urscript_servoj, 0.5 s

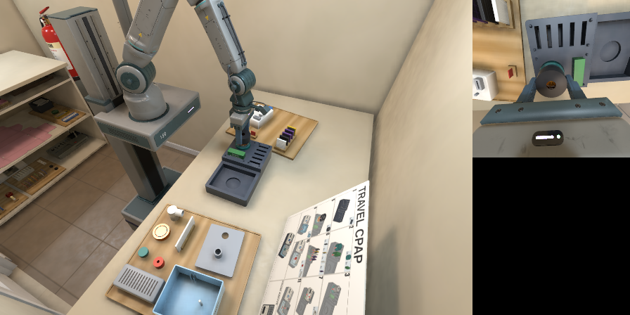R joints -21 29 -17 125 18 28 -11, 465 51 108, 1 1 -100, 1 -100 -1, 58. Torso joints 536. Base. Camera 749 -572 679, -32 63 -71, 90 43 -2
servoj([-0.3684, 0.5050, -0.2917, 2.1745, 0.3183, 0.4935, -0.1848])
rq_move(121)
set_torso([0.536])
set_base([0.000, 0.000, 0.0000])

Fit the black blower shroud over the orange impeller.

servoj([-0.3547, 0.5290, -0.2766, 2.1751, 0.3319, 0.4687, -0.1978])
rq_move(130)
set_base([0.000, 0.000, 0.0001])
